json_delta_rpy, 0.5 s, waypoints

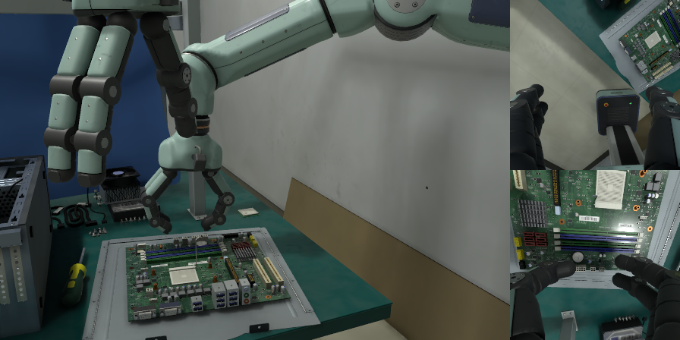R 808 -116 51, 8 6 -99, 80 59 10, 55, tips 0 -40 165, 15 38 166, -15 38 166. L 656 231 303, 0 0 -100, 0 -100 0, 152, tips 0 92 177, 15 -91 178, -15 -91 178. Camera 382 625 409, 35 -89 -28, -93 -36 0

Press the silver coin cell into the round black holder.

{"right": {"position": {"x": 13.4, "y": 13.2, "z": -8.3}, "rotation": {"roll": 2.5, "pitch": -3.1, "yaw": -0.1}, "grip": 0.45, "thumb": {"thumb_x": 0.0, "thumb_y": -5.9, "thumb_z": 10.1}, "index": {"index_x": 0.0, "index_y": 6.8, "index_z": 10.0}, "middle": {"middle_x": 0.0, "middle_y": 6.7, "middle_z": 10.0}}, "left": {"position": {"x": -0.1, "y": -0.2, "z": 0.1}}}
